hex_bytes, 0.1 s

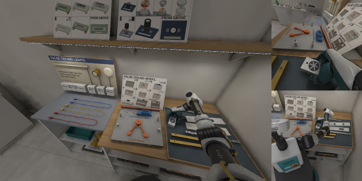R 308 635 455, -21 90 -37, -87 0 49, 41, tips 15 9 124, 15 85 126, 6 44 74, -10 40 66, -21 39 60. Base. Camera 1469, 0 59 80, 100 -1 0

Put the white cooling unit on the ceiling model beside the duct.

8008008008008008009D88008448008007D7800800800800800800800800800800800800800
